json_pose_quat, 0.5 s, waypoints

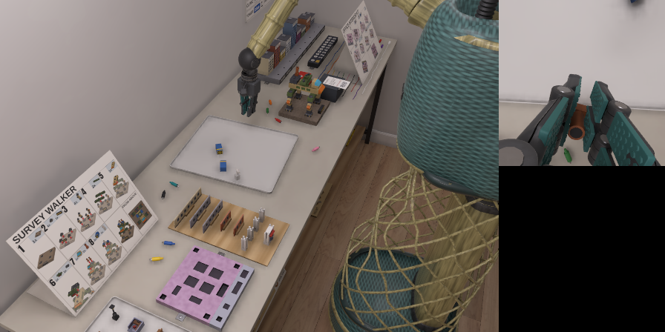R 764 -200 134, 1 0 -100, 96 -27 1, 14. Base. Camera 292 1290 1188, 23 -72 -66, -95 -30 1
{"arm": {"position": [0.764, -0.200, 0.134], "rotation": [0.002, 0.798, 0.603, 0.006], "gripper": 0.014}, "base": [0.000, 0.000, 0.000]}

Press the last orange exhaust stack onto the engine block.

{"arm": {"position": [0.678, -0.362, 0.192], "rotation": [0.003, 0.771, 0.637, 0.002], "gripper": 0.000}}
